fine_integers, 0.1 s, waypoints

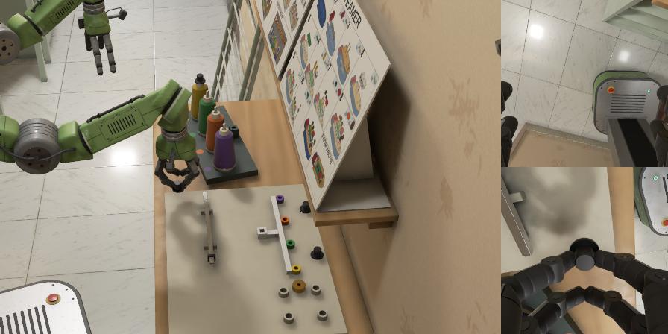R 489 -232 63, 7 14 -99, -90 43 0, 13, tips 18 -13 146, 18 15 146, -18 6 143, -18 -6 143. L 426 309 127, 0 0 -100, 0 -100 0, 126, tips 18 74 147, 18 -74 147, -18 -74 147, -18 74 147. Base. Camera 123 -1537 1144, 31 73 -61, 92 -38 1
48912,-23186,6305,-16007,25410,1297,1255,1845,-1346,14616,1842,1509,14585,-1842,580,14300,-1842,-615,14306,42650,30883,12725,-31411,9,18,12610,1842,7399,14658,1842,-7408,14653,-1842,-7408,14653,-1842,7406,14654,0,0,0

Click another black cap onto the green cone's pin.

51140,-19988,9341,-15950,25375,1342,5,1844,-325,14135,1842,-77,13972,-1842,-113,14001,-1842,-7,13978,42676,30904,12713,-31413,8,3,12610,1842,7399,14658,1842,-7408,14653,-1842,-7408,14653,-1842,7406,14654,-39,8,7
